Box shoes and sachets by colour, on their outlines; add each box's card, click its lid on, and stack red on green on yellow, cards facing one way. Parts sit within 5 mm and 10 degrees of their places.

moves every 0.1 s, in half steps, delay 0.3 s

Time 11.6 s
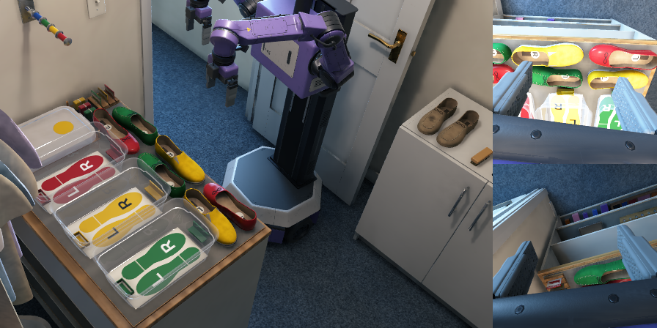C545 R487778676500600500560500420094e488731759 L510764576500600500560500420094e588717608

hold
B500500503
B501500510
B503500519
R501500497 L501500497 B504500529
L502502496 B504500539
B505500548
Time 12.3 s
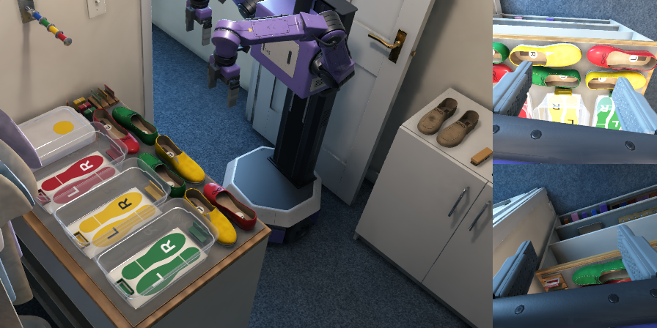C545 R487778674500600500562500421094e487731758 L512764575500600500561500421094e589717608

B507500555
B508500561
R501500497 L501500497 B508501567
B509501573
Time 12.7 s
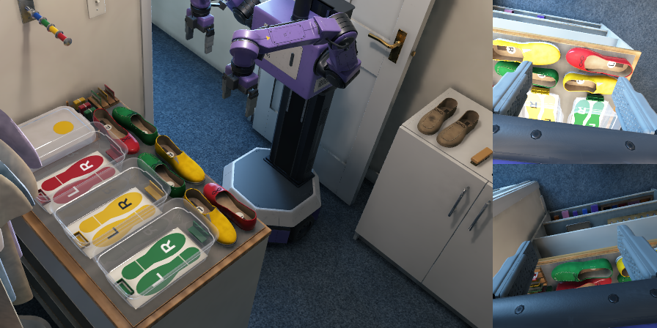C545 R490778660500600500571500429094e480731745 L527765565500600500571500429094e598717607

B509501577
B510501579
L503500501 B510501580
B510501580
